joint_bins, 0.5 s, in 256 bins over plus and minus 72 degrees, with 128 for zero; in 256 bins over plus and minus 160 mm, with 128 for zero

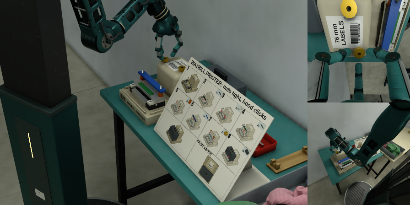R joints 3 7 105 -30 -85 -134, 455 -76 186, 0 0 -100, -58 81 -1, 38, tips 0 -28 152, 24 14 152, -23 13 153. Torso joints 828. Base. Camera -841 -956 994, 68 49 -55, 59 -81 0

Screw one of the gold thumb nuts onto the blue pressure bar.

128 126 123 128 134 132 30 128 138 128 119 123 128 137 123 128 128 128 128 128
